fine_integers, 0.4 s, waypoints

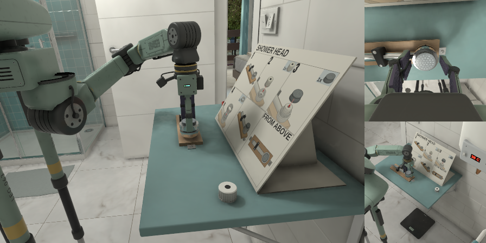R 592 -17 63, 0 0 -100, -15 -99 0, 68. Camera 483 -644 327, 13 92 -38, 98 -17 -6
59188,-1731,6343,-31327,2336,1,6832

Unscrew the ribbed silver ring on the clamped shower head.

59202,-1752,6370,-31412,-510,6,2830
